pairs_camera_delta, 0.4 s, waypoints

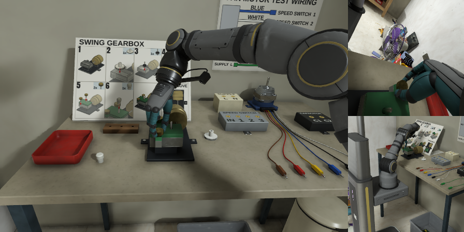R -37 35 487, -4 90 42, -56 33 -76, 11, tips 14 23 104, 13 55 105, 5 38 52. Base. Camera 1179, 4 -90 -42

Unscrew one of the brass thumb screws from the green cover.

position x=+1 y=-1 z=+0 rotation rx=-1.7 ry=+38.3 rz=+17.8 grip=+4 thumb thumb_x=+0 thumb_y=-3 thumb_z=+0 index index_x=+0 index_y=+4 index_z=+0 middle middle_x=+0 middle_y=+0 middle_z=+0 | base forward=+1 left=+1 turn_left=+0.1
